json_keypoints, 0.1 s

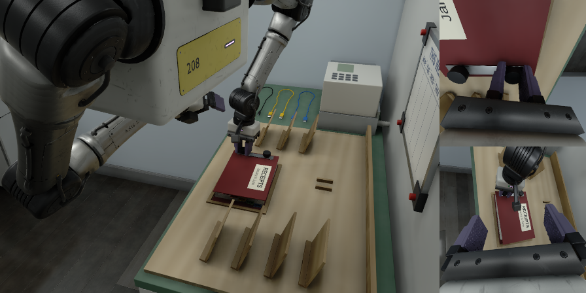R -92 275 285, 20 81 -55, 88 10 47, 94. L -52 450 73, 0 0 -100, -100 2 0, 25. Base. Camera 364 -507 721, -40 75 -52, 89 46 -2
{"right": {"points": [-116.7, 177.4, 351.3, -142.3, 268.9, 258.4, -42.3, 280.2, 312.0]}, "left": {"points": [-52.5, 450.2, 192.6, -74.3, 450.5, 72.5, -29.6, 449.4, 72.7]}, "base": [0.0, 0.0, 0.000]}

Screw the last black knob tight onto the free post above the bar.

{"right": {"points": [-116.3, 177.8, 351.1, -141.8, 269.3, 258.2, -41.9, 280.7, 311.9]}, "left": {"points": [-52.3, 450.8, 193.6, -69.2, 451.5, 73.5, -34.2, 450.2, 73.7]}, "base": [0.0, 0.1, 0.000]}
